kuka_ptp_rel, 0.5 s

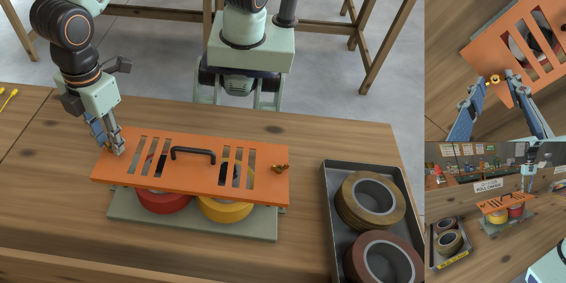R joints 32 34 6 84 -4 61 -2, 524 -256 207, 1 -1 -100, 38 92 0, 38. Torso joints 387. Base. Camera 909 30 729, -63 -9 -77, -15 99 1

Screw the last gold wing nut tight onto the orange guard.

PTP_REL {A1 -9.50, A2 0.06, A3 -13.96, A4 0.18, A5 8.93, A6 -0.07, A7 55.62}
GRIP(27.0)
